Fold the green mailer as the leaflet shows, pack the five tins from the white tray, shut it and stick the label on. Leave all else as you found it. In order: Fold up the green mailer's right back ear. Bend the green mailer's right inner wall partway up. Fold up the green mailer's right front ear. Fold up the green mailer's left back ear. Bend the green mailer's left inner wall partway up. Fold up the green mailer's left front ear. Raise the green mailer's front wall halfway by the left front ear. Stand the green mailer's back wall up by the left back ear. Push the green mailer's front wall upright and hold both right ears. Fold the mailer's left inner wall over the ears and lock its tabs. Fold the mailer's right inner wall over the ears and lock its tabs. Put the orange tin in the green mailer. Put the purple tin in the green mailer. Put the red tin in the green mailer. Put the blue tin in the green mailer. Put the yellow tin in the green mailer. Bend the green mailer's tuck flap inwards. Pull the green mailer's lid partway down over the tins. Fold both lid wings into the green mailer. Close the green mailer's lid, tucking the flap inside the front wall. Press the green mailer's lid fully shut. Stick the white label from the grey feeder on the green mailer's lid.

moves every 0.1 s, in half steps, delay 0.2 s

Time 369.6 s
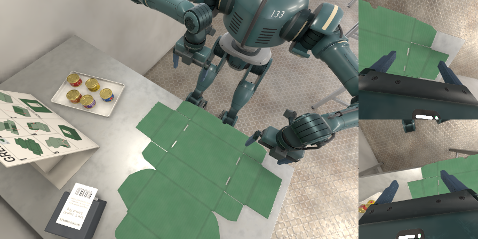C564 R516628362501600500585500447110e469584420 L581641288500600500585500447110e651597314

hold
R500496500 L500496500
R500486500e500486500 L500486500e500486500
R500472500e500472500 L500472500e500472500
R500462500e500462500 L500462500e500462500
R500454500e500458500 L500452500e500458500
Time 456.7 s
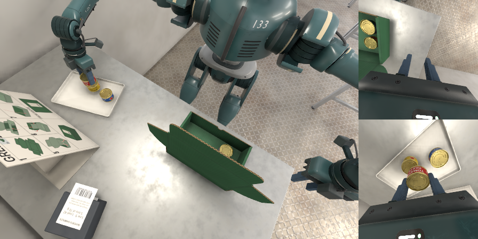C564 R413646364491599490577501437051e435589444 L595625262500600500584500445034e658584302

R596488456500494498500
R596488456500494498500e486508446
R598490456500494500500
R598488456500494500500
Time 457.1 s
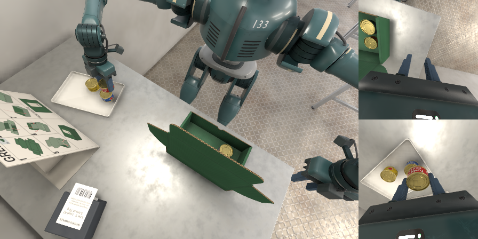C564 R437644353491599490580501440051e432591433 L595625262500600500584500445034e658584302

R596490458
R594490455500496500500
R596488456500494500500
R596488456500494500500
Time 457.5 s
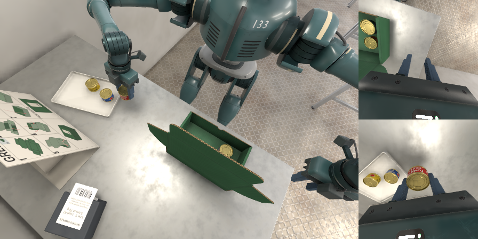C564 R456642344491599490582501442051e430594421 L595625262500600500584500445034e658584302

R594490455e514504399
R593492451498496498500
R591494449
R590498444500498500500
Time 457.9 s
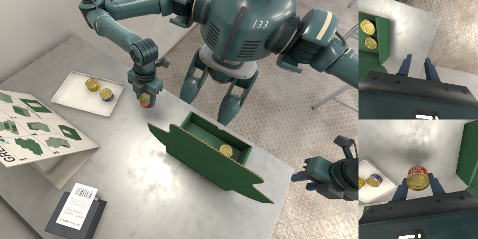C564 R477639334491599489584501445051e432596399 L595626262500600500584500445034e658584302

R589500442
R587500440
R585500439
R587500440e565480420
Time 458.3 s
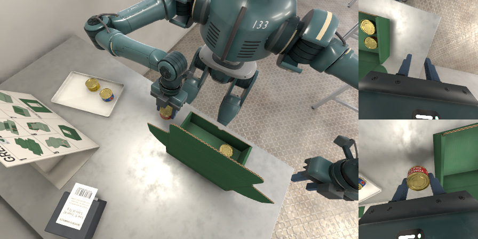C564 R497639322492599489584501446051e441597375 L595625262500600500584500445034e658584302

R589500440e570468425
R587500440
R587502440
R585506441
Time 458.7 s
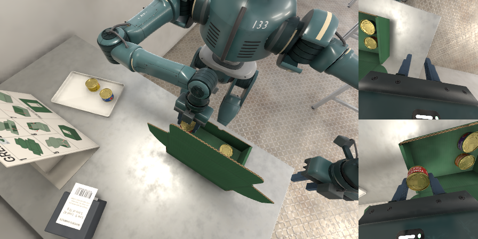C564 R519639307492599489584501446051e461593353 L595625262500600500584500445034e658584302

R580520446
R556554461
R525584481498500498500
R506590493
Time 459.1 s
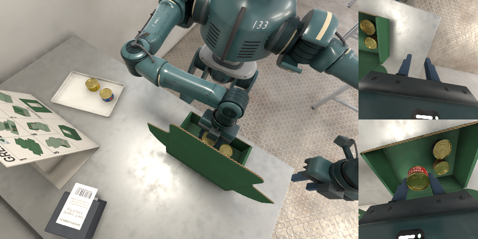C564 R534643296491599489584501446051e475593345 L595625262500600500584500445034e658584302

R500580498
R500564500
R498544502500500500512
R498522502
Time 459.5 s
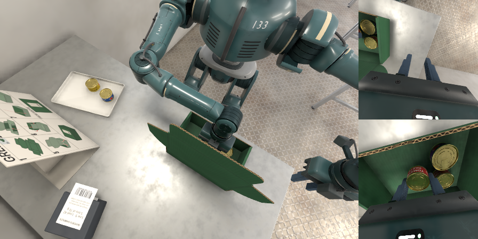C564 R536661295492599489584501446051e479601344 L595625262500600500584500445034e658584302

hold
hold
hold
hold
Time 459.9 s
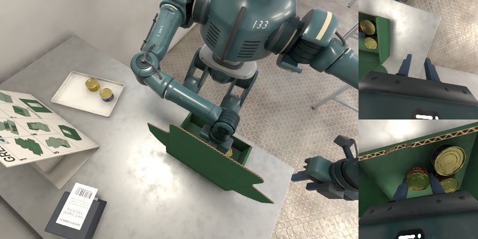C564 R536665295492599489584501446055e479604345 L595625262500600500584500445034e658584302

hold
hold
R500476500
R500448500
R500422500
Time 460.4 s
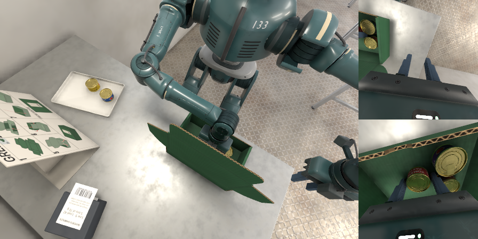C564 R536665295492599489584501446063e479604345 L595625262500600500584500445034e658584302

R498408502
R481410512e481464504
R461424526e460470516
R439454542502500498500e438482529
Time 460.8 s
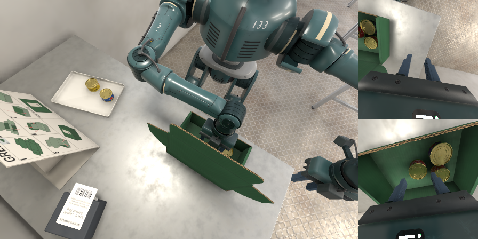C564 R536650295492599489584500446063e478596344 L595625262500600500584500445034e658584302

R423484552
R413498558
R413502560504500499500
R417502559
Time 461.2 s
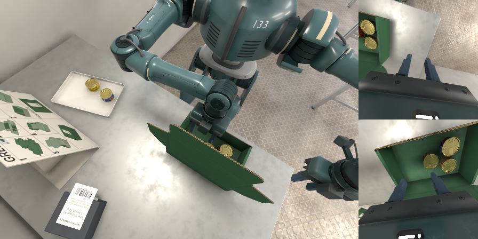C564 R524639303493599489584500446063e465592350 L595626262500600500584500445034e658584302

R417502557
R415500559502500498500
R415500559504500499500
R415500559
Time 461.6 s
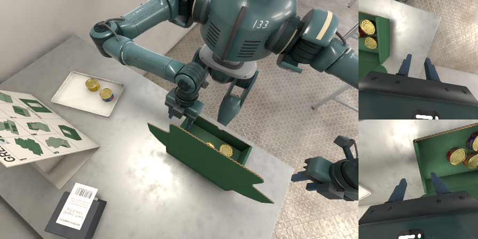C564 R502639318494599491584500446063e444593370 L595625262500600500584500445034e658584302

R416500557
R414502555502502498500
R412506552502504498503
R409506547502506500500
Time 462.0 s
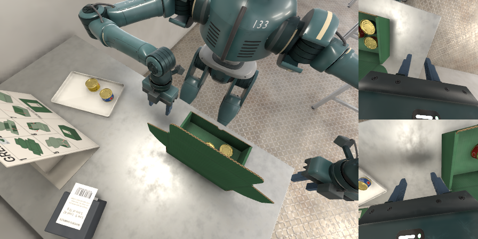C564 R486639329495600492584500446063e436593386 L595625262500600500584500445034e658584302

R408506545502508500500
R408508543502510500500
R408510543500510500505
R406508543500508502500
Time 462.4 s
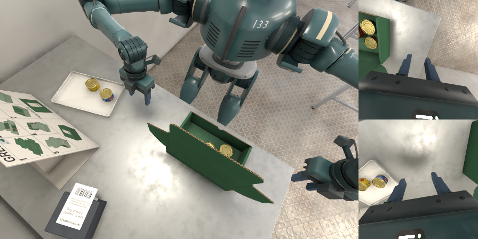C564 R466640340495600493582500443066e430593408 L595625262500600500584500445034e658584302

R406508545500508502503
R408508543500510500500
R411508542500510500504
R425506534
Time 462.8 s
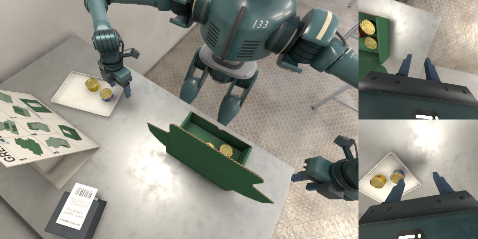C564 R446642350494600494578500438074e430591426 L595625262500600500584500445034e658584302

R445504527500504500500
R470502514
R491502504
hold
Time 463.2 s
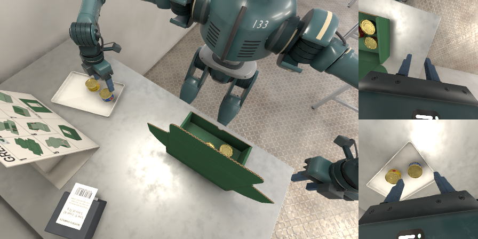C564 R429643358495600494575500434078e433590437 L595625262500600500584500445034e658584302

hold
hold
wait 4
R498514498
R495532497500500502500
